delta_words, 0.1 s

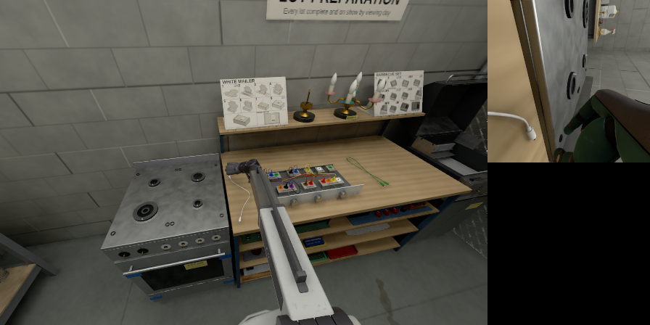R -85 751 872, -18 64 75, -98 -3 -21, 8, tips 15 28 122, 15 66 123, 6 36 87, -8 32 78, -18 32 70. Base. Camera 825, 0 61 79, 100 0 0

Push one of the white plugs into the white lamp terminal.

R left 11 down 13 away 16 tipaway 2 ccw 1 tipleft 1 open 1t499500500i500500500m500500500r500500500l501500500 B500500500
